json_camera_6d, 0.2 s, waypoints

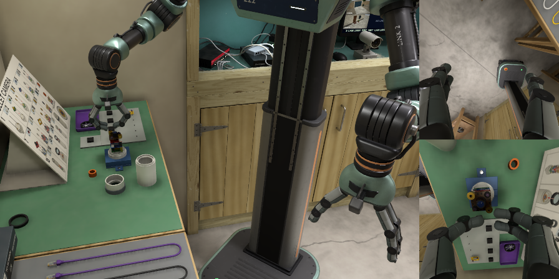R -317 -36 1315, -6 85 52, -97 9 -25, 15, tips 0 -17 130, 12 15 131, -12 15 131. L 262 170 754, -2 85 53, -82 -32 48, 126, tips 0 75 145, 12 -74 147, -12 -74 147. Base. Camera 1627, 3 -85 -53
{"right": {"position": [-0.317, -0.036, 1.315], "rotation": [0.254, 0.520, -0.815, -0.965, 0.086, -0.246], "gripper": 0.015, "thumb": [0.000, -0.017, 0.130], "index": [0.012, 0.015, 0.131], "middle": [-0.012, 0.015, 0.131]}, "left": {"position": [0.262, 0.170, 0.754], "rotation": [-0.576, 0.423, -0.699, -0.817, -0.324, 0.477], "gripper": 0.126, "thumb": [0.000, 0.075, 0.145], "index": [0.012, -0.074, 0.147], "middle": [-0.012, -0.074, 0.147]}, "base": [0.000, 0.000, 0.000]}

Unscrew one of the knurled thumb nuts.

{"right": {"position": [-0.316, -0.022, 1.319], "rotation": [0.255, 0.521, -0.815, -0.965, 0.087, -0.246], "gripper": 0.015, "thumb": [0.000, -0.017, 0.129], "index": [0.012, 0.015, 0.131], "middle": [-0.012, 0.015, 0.131]}, "left": {"position": [0.263, 0.171, 0.753], "rotation": [-0.576, 0.423, -0.700, -0.817, -0.324, 0.477], "gripper": 0.126, "thumb": [0.000, 0.075, 0.145], "index": [0.012, -0.074, 0.147], "middle": [-0.012, -0.074, 0.147]}, "base": [0.000, 0.000, 0.000]}
